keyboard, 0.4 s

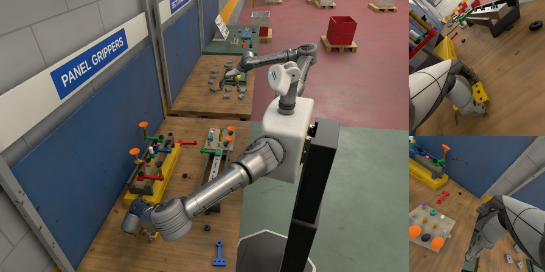R 133 800 1637, 0 100 0, -97 0 23, 104, tips 9 -10 133, 25 112 135, 6 113 135, -11 113 131. L -295 1117 781, 0 100 0, -27 0 -96, 54, tips 13 -14 134, 25 -83 136, 7 -85 135, -11 -43 71. Base. Camera 1134, -3 58 81, 100 5 0

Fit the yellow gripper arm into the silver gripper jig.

L> x19 thumb 3 -38 -10 index -2 17 -4 middle -1 19 -5 ring 0 0 -5
